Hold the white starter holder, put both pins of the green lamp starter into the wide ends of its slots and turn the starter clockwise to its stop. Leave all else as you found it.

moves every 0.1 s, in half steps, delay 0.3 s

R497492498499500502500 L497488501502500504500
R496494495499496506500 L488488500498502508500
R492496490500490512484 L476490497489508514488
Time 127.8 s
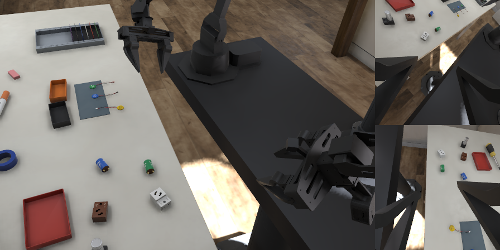C542 R478625439509570429416467457066 L538613350447569549555484582066

R490500482500476523500 L450492493475516529500
R483506473500464535500 L424496491458528545500
R481510462500448547500 L400498490440540559500
R475516452499434558500 L385498493425552569500
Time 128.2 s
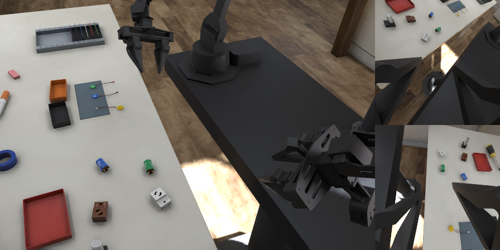C542 R478626439509570430418466454050 L537614349446569548557489581054

R476522443499422567500 L379500498415562574500
R476526436498414572500 L377502505408568577500
R478530433497410573500 L382506509406572576500
R482530430497408573500 L388510518406576573500
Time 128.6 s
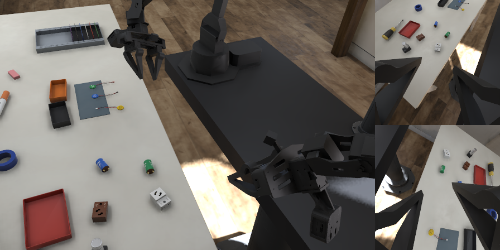C542 R476629434511573433446448434050 L523615347435566539571533562054

R486532428496406572500 L400516525406580569500
R491534427494404571500 L412522533405582566500
R494532433495416562500 L429524532418572557500
R496524446494434548500 L449522530438558544500
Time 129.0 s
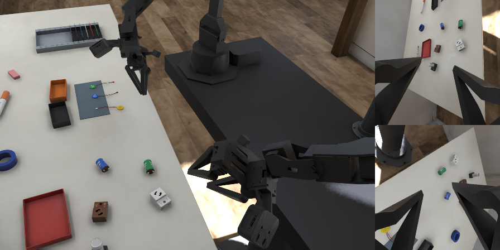C542 R473635424514579440515438423050 L504619349425556535557582494054

R496516457495452535500 L465518523455544531500
R496512465495462527500 L471512517464536525500
R497510467495464527500 L472508515466534524500
R498510466495462527500 L472510515466536524500
